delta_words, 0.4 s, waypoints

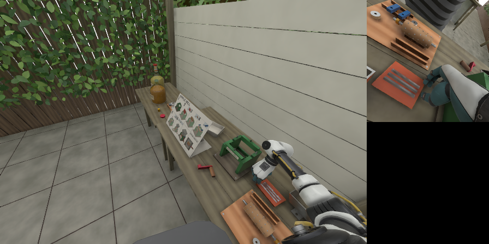R 441 712 330, 24 97 3, -89 23 -40, 20, tips 15 30 125, 24 65 126, 7 65 126, -10 40 66, -21 39 60. Base. Head -15 40. Camera 1511, 0 65 76, 100 0 0

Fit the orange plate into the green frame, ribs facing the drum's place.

R right 42 down 4 near 52 cw 2 tipleft 15 open 75t500462500i500537500m500537499r500501500l500500500 B500500500
